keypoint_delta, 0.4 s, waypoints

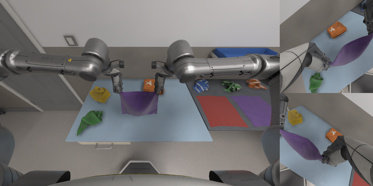R 99 383 355, -9 94 -34, -7 33 94, 0, tips 17 41 135, 26 55 136, 8 55 136, -11 51 131. L -116 379 355, 6 93 -35, -9 -34 -93, 0, tips 18 -50 133, 27 -57 137, 6 -43 131, -12 -51 131. Base. Head 0 48. Camera 1498, 0 75 67, 100 0 0

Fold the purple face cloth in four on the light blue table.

R501498501502499499502500499t506545475i493474487m497486492r500500500 L499501499503499501502500501t505463478i491528487m500504497r500499500 B500500500
